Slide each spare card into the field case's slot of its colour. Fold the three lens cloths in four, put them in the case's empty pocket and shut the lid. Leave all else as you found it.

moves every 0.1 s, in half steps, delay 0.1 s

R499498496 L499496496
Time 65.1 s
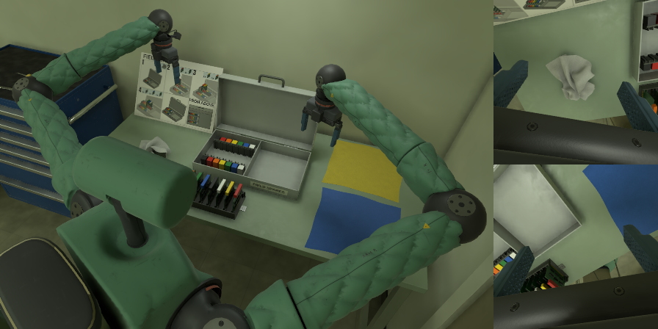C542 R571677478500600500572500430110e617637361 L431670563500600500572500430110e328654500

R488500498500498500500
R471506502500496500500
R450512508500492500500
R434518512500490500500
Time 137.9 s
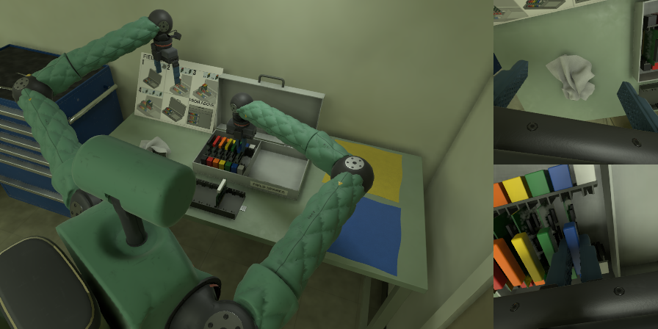C542 R506725517500600500594500465011e583663416 L431670563500600500572500430110e328654500

hold
R499498496500500500510
R499498496500500500507
hold
hold
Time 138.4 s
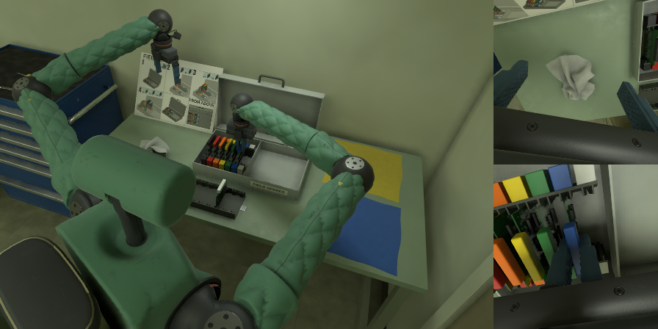C542 R506725517500600500594500465011e583663416 L431670563500600500572500430110e328654500

R501496498
hold
hold
hold
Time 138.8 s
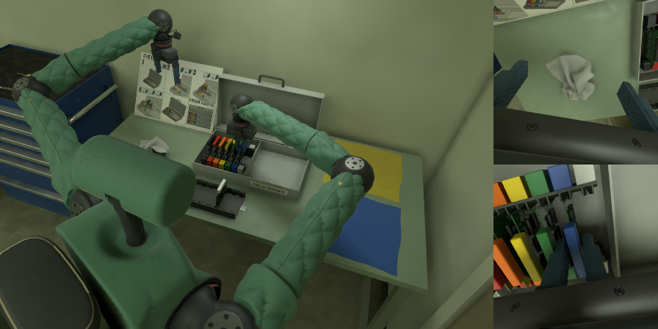C542 R506726517500600500594500465018e583664416 L431670563500600500572500430110e328654500

R499480497
R499464496
R499446496
R498440489
R493444472
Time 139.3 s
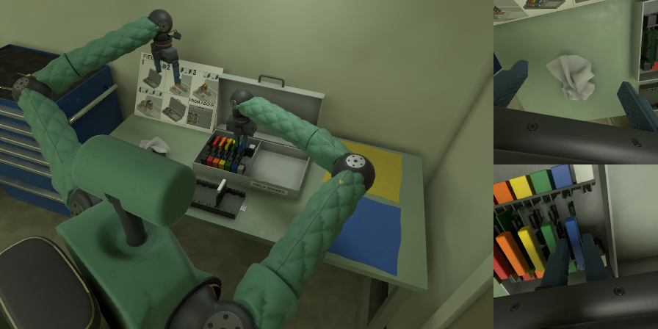C542 R506720517500600500594500465018e583660415 L431670563500600500572500430110e328654500

R486454450
R479472433
R478490426
R478498424
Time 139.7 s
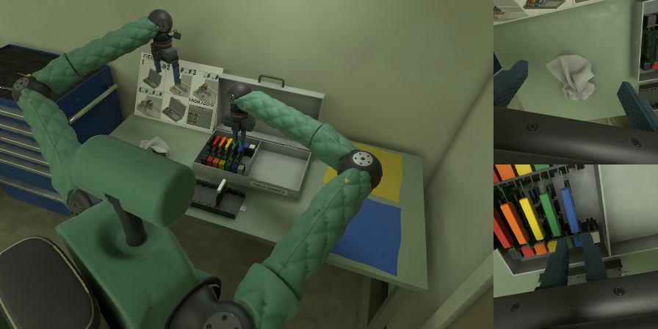C542 R503711509500600500594500465018e586655412 L431670563500600500572500430110e328654500

R476498424
R476496424
R475496423
R476496424e514496486
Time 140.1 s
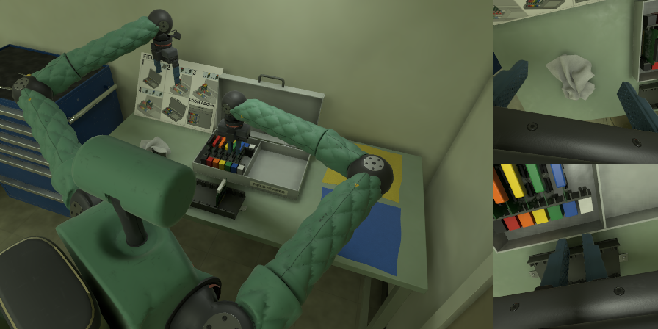C542 R499711494500600500594500465018e591654407 L431670563500600500572500430110e328654500

R478496424e514496486
R477496422e514498486
R476498424e510504491
R476500424e510504491
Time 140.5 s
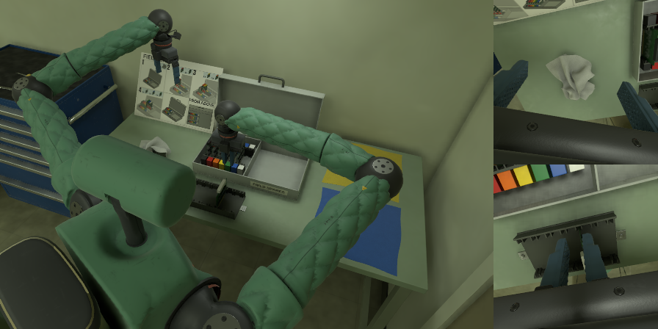C542 R494711478500600500594500465018e595652402 L431670563500600500572500430110e328654500

R477504428e509504493
R482518443e508512496
R488532462e503522503
R494538481e502528507
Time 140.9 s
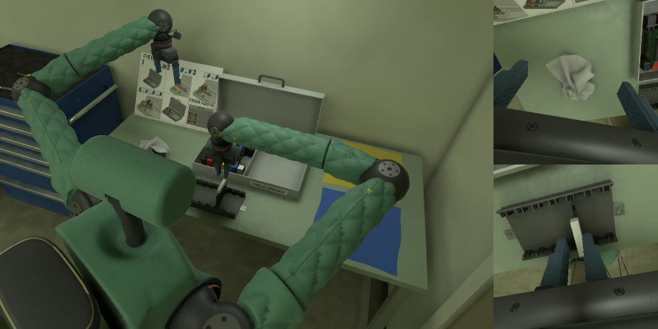C542 R489712464500600500594500465018e597652400 L431670563500600500572500430110e328654500

R498530493
R501514496
R501504496
hold
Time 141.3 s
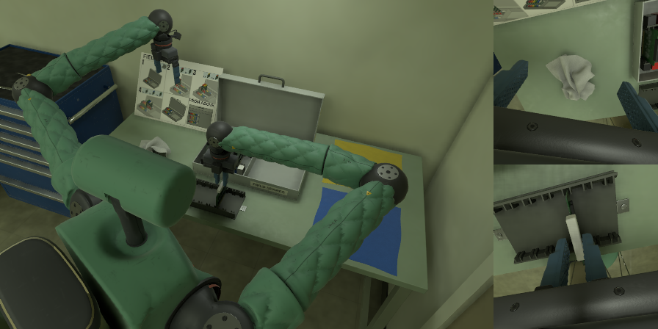C542 R489719462500600500594500465018e598655400 L431670563500600500572500430110e328654500

hold
R501504498
R501512498
R501518498
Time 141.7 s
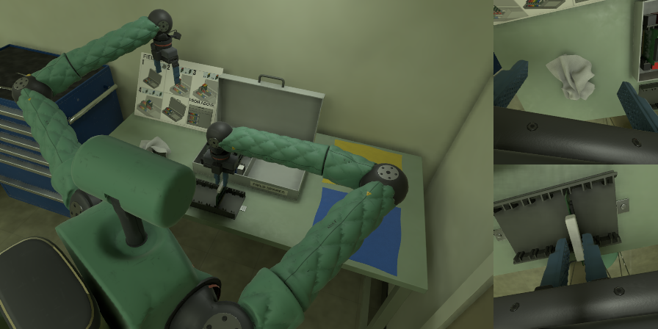C542 R489719462500600500594500465018e598656400 L431670563500600500572500430110e328654500

R499518497
R499518497
R499516497
R501510496502500501500
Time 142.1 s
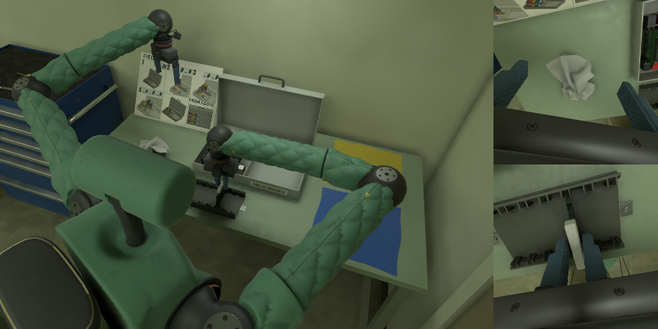C542 R489724462500600500594500465018e598658401 L431670563500600500572500430110e328654500

hold
hold
hold
R499496497500500500482
hold
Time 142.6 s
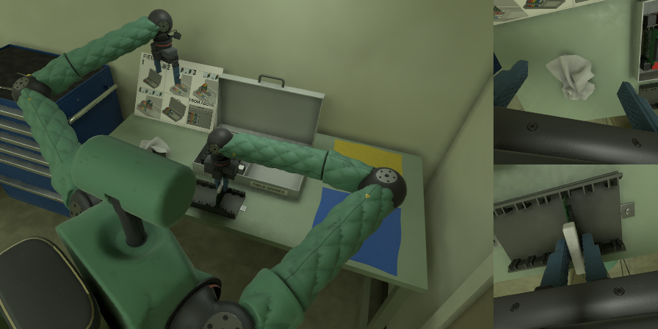C542 R489725462500600500594500465018e598659400 L431670563500600500572500430110e328654500

hold
hold
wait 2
R501484498
R501466498
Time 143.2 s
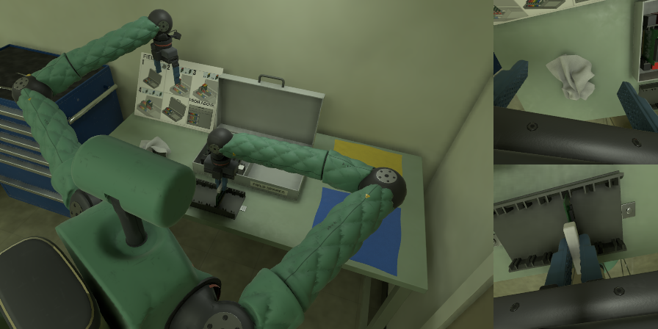C542 R489725462499600500594501466011e598659400 L431670563500600500572500430110e328654500

R501448496
R501440496
R501430496
R501426498e492462497
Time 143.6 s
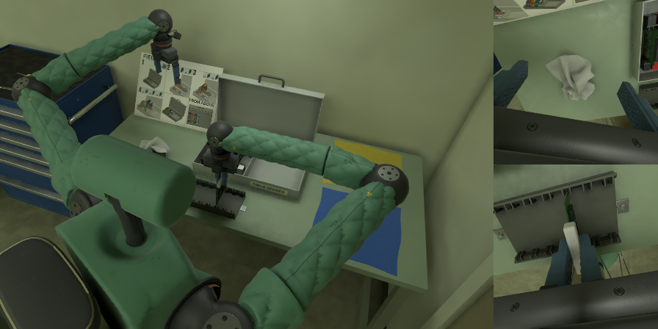C542 R489717462500600501594500465011e598655399 L431670563500600500572500430110e328654500

R501426503500498500500
R503428510
R512444526
R522464546
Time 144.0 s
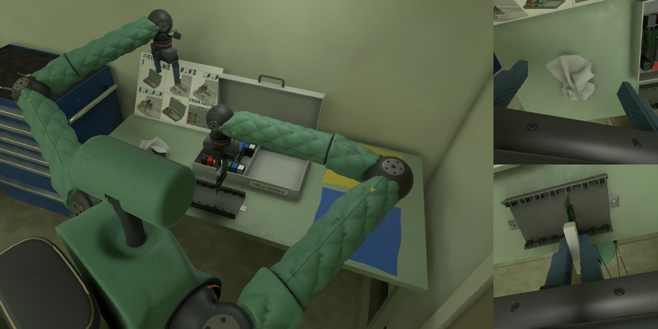C542 R489702463500600500594500466011e597647398 L431670563500600500572500430110e328654500

R528482559
R530492564
R530496564
R531496562e482508521
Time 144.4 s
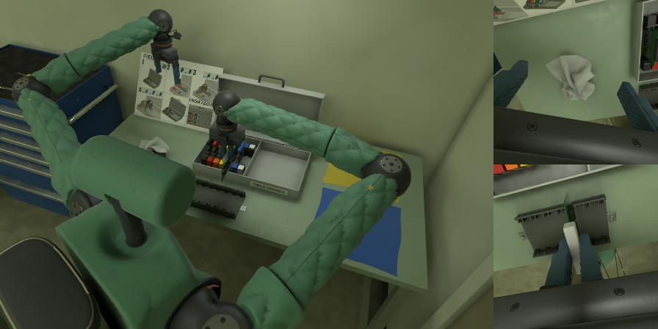C542 R494698475500600500594500466011e596646399 L431670563500600500572500430110e328654500

R529498561e482506521
R528498563
R530498564
R532498565
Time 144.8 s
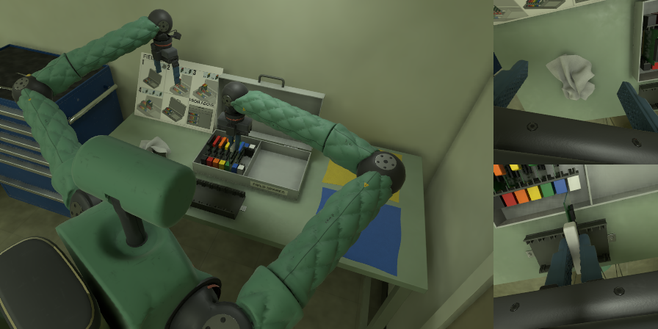C542 R500698488500600500594500466011e593647402 L431670563500600500572500430110e328654500

R530496564
R529496561
R529498561
R527502561
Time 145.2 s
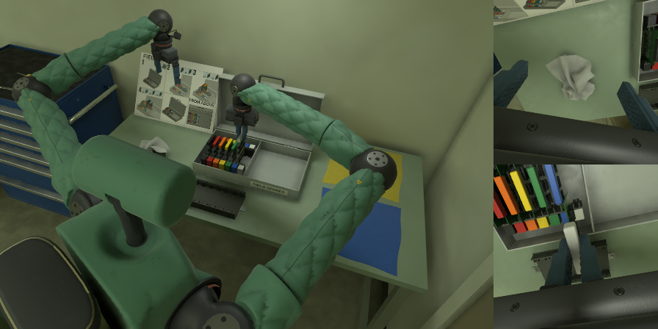C542 R507698502500600500594500466011e590649406 L431670563500600500572500430110e328654500

R522520550
R520538539
R512550521
R504550506
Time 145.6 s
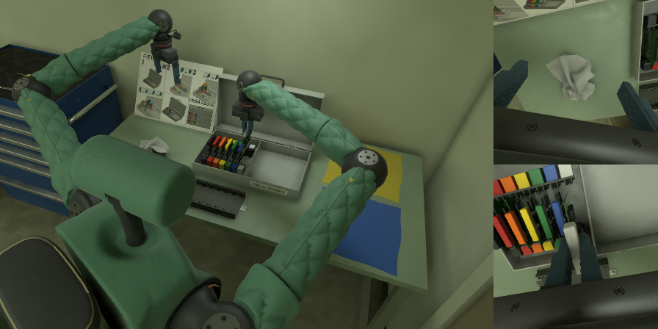C542 R512702514500600500594500466011e587653410 L431670563500600500572500430110e328654500

R501540498
R499528496
R498514495
hold
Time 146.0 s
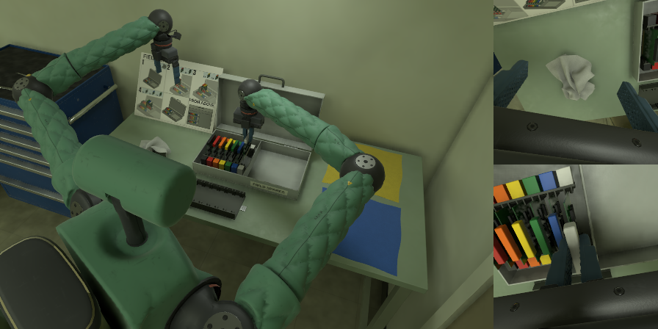C542 R513711515500600500594500466011e587657411 L431670563500600500572500430110e328654500

hold
hold
R501498498
R501504498
R501508498
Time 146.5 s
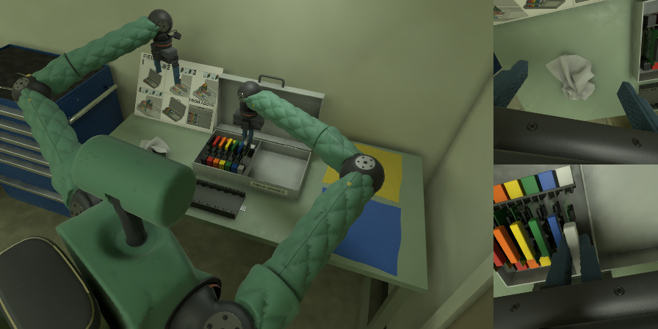C542 R513712515500600500594500466011e587658411 L431670563500600500572500430110e328654500

R499508496
R499506496
R499508496
R501508498
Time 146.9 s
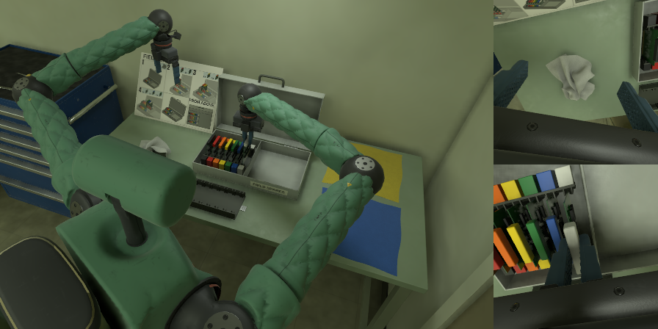C542 R513715515500600500594500466011e587659411 L431670563500600500572500430110e328654500

R501508498
R499508497
R499508496
R499508496
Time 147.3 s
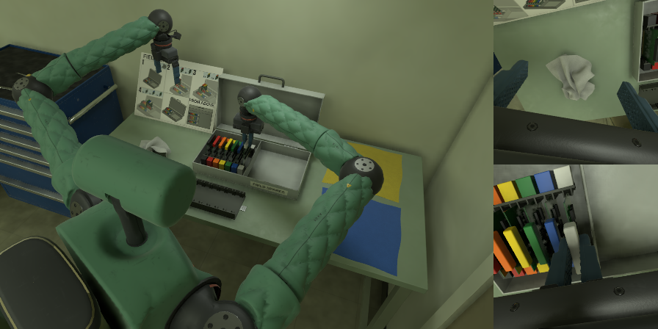C542 R513717515500600500594500466011e587661412 L431670563500600500572500430110e328654500

R499508497
R499508497
R501508498
R501508496500502500500
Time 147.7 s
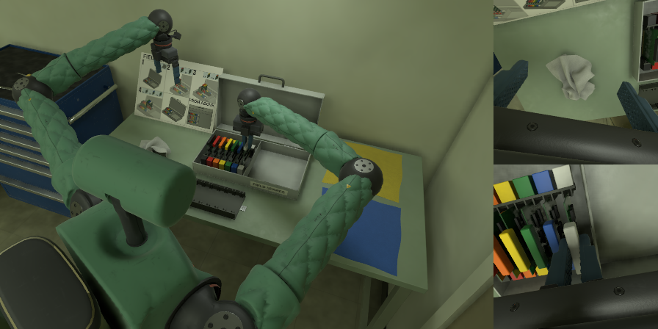C542 R513720515500600500594500466011e587662412 L431670563500600500572500430110e328654500

R501508496e490506509
R499506497
R499506497
R499508496
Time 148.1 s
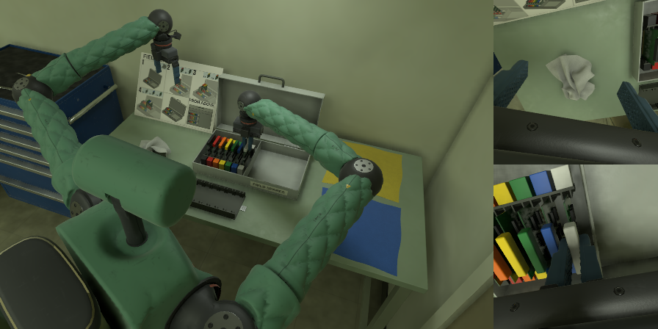C542 R513722515500600500594500465011e587662412 L431670563500600500572500430110e328654500

R501508496
R501508498
R501508498
R499508497
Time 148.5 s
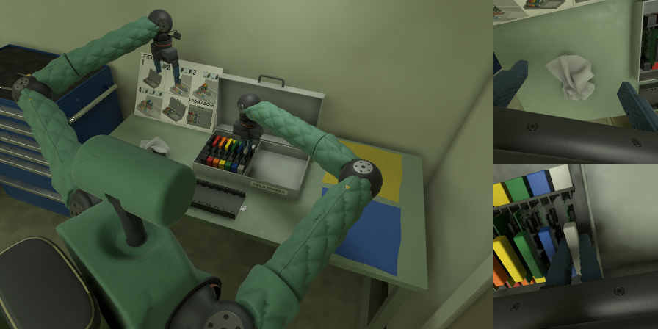C542 R513724515500600500594500465011e588663412 L431670563500600500572500430110e328654500

R499508496
R499508496
R501512498498500499500
R501496498500500500500
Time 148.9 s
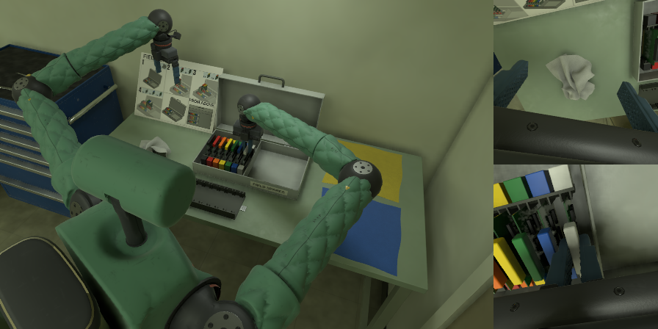C542 R513725515500600500594500465011e588664412 L431670563500600500572500430110e328654500

R501496498500500500500
hold
hold
R499496496
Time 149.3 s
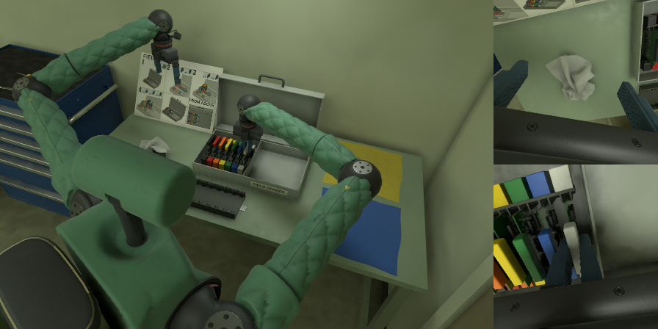C542 R513725515500600500594500465011e587664412 L431670563500600500572500430110e328654500

hold
R499496496500500500510
R501496496500500500507
hold
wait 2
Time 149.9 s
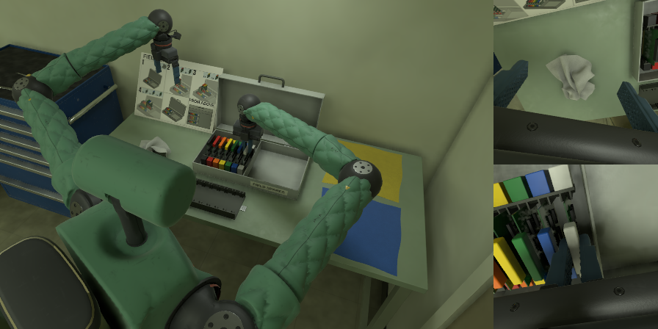C542 R513725515500600500594500465011e588664412 L431670563500600500572500430110e328654500

hold
R499498497
R499498497
hold
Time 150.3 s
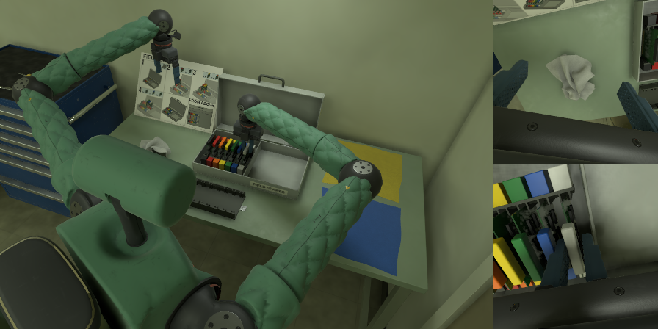C542 R513725515500600500594500465018e588664412 L431670563500600500572500430110e328654500

hold
R499486497
R499474497
R499464496
R499458496
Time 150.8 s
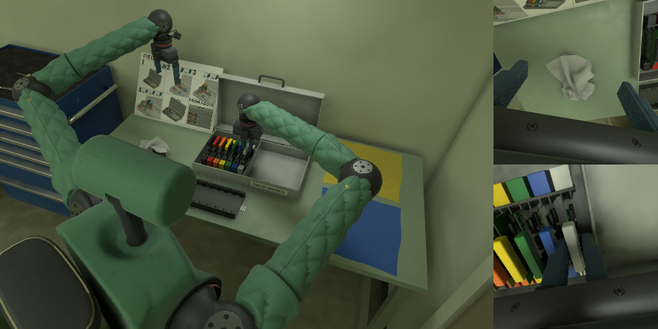C542 R512723515500600500594500465018e587663412 L431670563500600500572500430110e328654500

R497454497
R492456497500506500500
R490466499500518500500
R490474499500530500500
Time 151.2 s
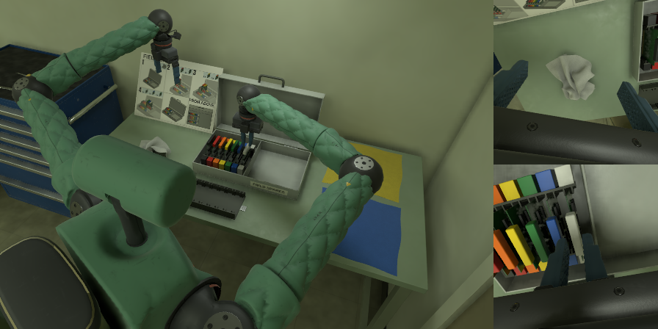C542 R512715515500600500593500464018e587659412 L431670563500600500572500430110e328654500

R490480499500536500500
R488482498500538500500
R486482497500538500500
R484480498500536500500
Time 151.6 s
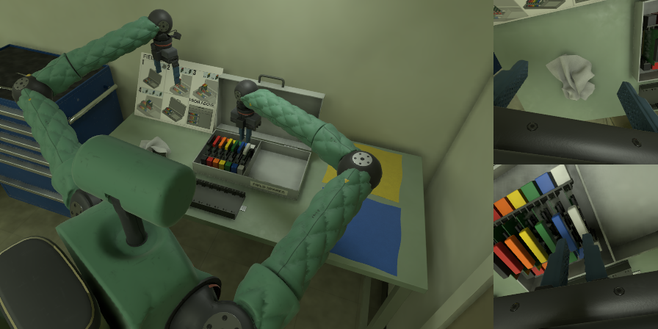C542 R510711515500600500582500443018e585656413 L431670563500600500572500430110e328654500

R484478498500536500500
R484480498500536500500
R485480499500536500500
R485480499500536500500
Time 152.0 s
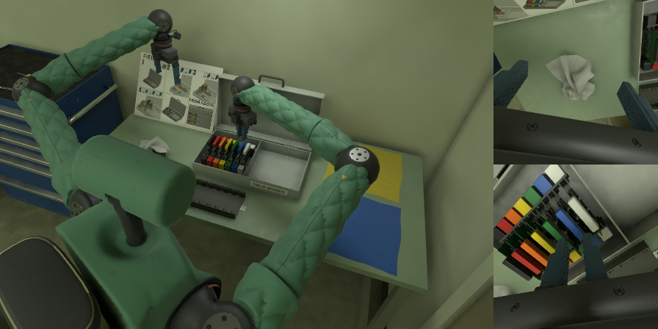C542 R506708515500600499565499424018e583653414 L431670563500600500572500430110e328654500

R485480499500536500500
R486480497500536500500
R486480497500536500500
R484480498502536501500e479484512
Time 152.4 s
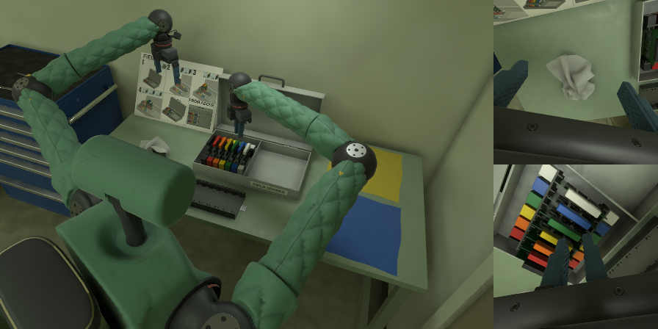C542 R503704516500600499543499410018e580650415 L431670563500600500572500430110e328654500

R484480498502536501500e476484515
R484480498501536498500e476488515
R485480499500534500500
R488484498500528500500
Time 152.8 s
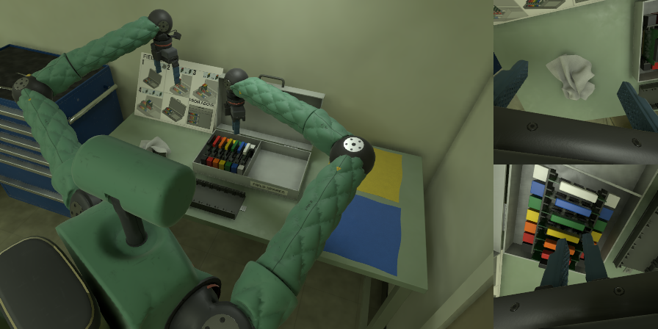C542 R500701516500600500519500402018e578645416 L431670563500600500572500430110e328654500

R492486497500522500500
R492488497500516500500
R497492497500510500500
hold
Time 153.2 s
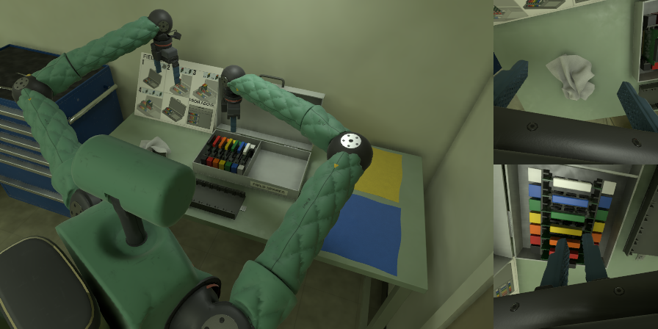C542 R498698516500600499502499400018e576643416 L431670563500600500572500430110e328654500

hold
hold
R495496496502508501540 L496498494500502500500
R491496497502516501540 L491500495500506500500
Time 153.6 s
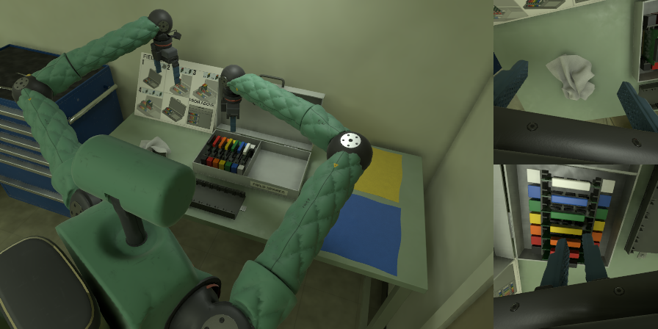C542 R498698516500600499500499400018e576643416 L431670563500600500572500430110e328654500

R486494497500524500540 L486502493500508500500e499522504
R484494498500530500540 L484504492500510500500e497526503
R482496498500536500540 L481508489500512500500e494526500
R480496497500540500540 L481506489500514500500e496524501
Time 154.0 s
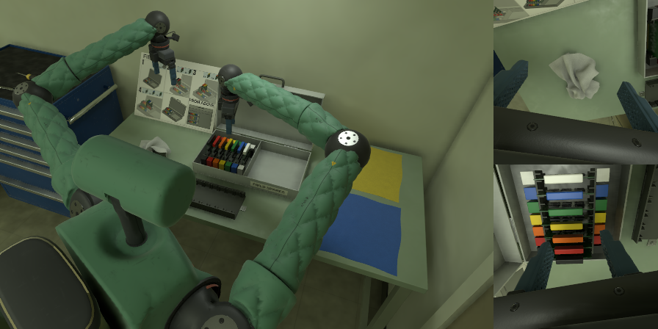C542 R495698516500600500481500402058e575641417 L428672562500600500567500426110e327658500

R481496495500540500540 L481506489500514500500
R482494496500540500540 L480506491500512500500
R482494496500540500525 L480506491500512500500
R480494497503540499500 L480506491500514500500
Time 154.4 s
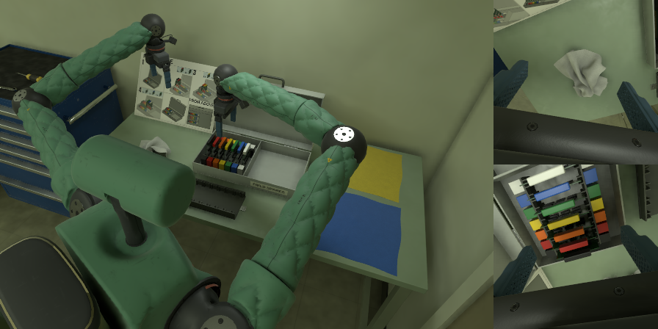C542 R491698516500600499454499411110e572639418 L424674561500600500560500420110e324664499

R478494496503538499500 L480506491500514500500
R478494496500538500500 L478506490502512501500
R480494497500540500500 L480506491502512501500
R482496498500540500500 L480508491500512500500
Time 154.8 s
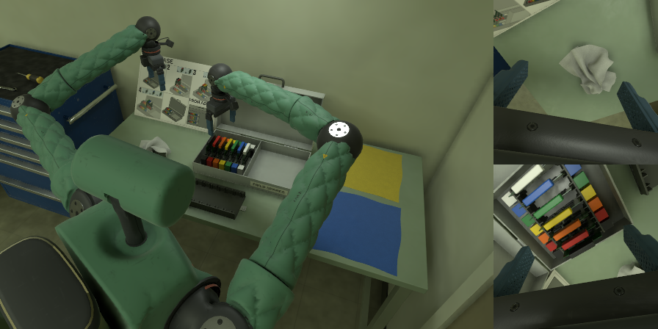C542 R487697516500600500431500427110e569636419 L419676559500600500552500415110e322669497

R482496496500540500500 L480506491500514500500
R481496495500540500500 L481506489500514500500
R478494496502538501500 L481506489500512500500
R478494496502538501500e469490514 L480506491500512500500
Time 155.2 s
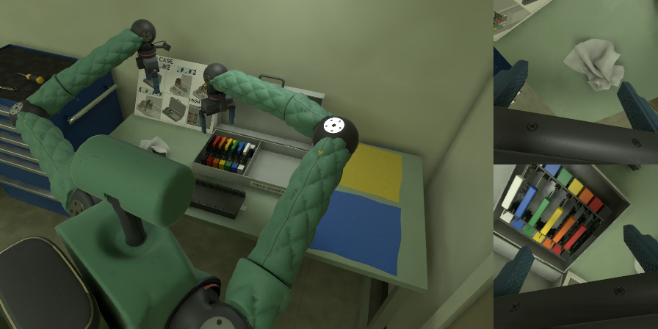C542 R483697516500600499413500450110e566633420 L415678558500600500544500410110e320675496

R480494497500540500500 L478506490500514500500
R482494498500540500500e477498511 L478506490500514500500e491508490
R480496497500540500500e471496515 L480506491499512502500e487502489
R481496495500540500500 L478510490499514502500e486500486
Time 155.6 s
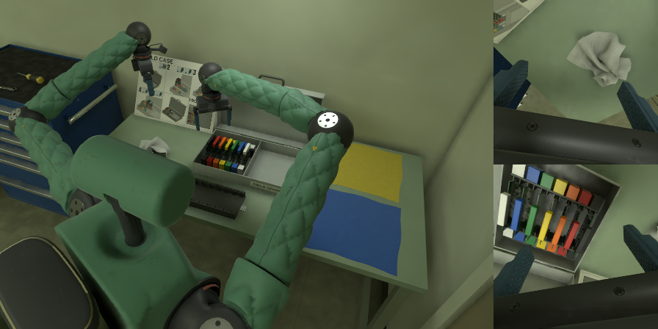C542 R479696516500600500403500476110e562630420 L411679557501600500537500407110e318679494

R481494495500540500500e474496512 L474510489500516500500e483506483
R479494494500538500500e470498513 L474508489500514500500e485508484
R480496497501538498500e467498514 L480506491500514500500e489506490
R480494497501540498500e467494514 L480504491500514500500
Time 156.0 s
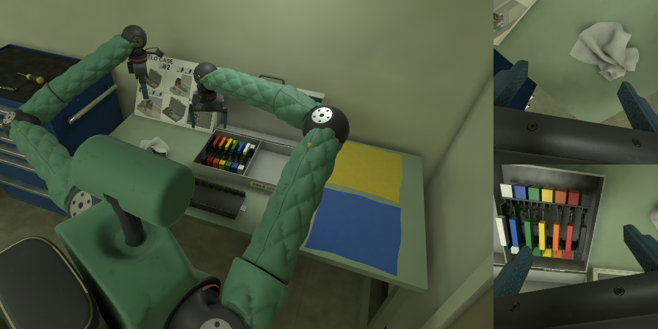C542 R474696516500600499400500504110e558626421 L407682556500600500527500404110e314681490

R480496497502540501500e472496513 L480504491500512500500
R478498496502540501500 L480506491500512500500
R480496497500540500500 L480506491500514500500
R481494495500540500500 L481506489500514500500e488504487
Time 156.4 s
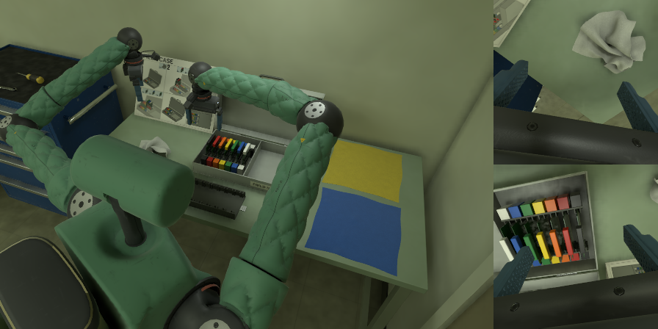C542 R470696516501600500405501532110e554623421 L403684555500600500518500402110e311683488

R481496495500540500500 L481508489500514500500e490502488
R479496494500540500500 L481508489500512500500e486504485
R478498496500540500500 L480506491500512500500
R478496496500540500500 L477506492500512500500
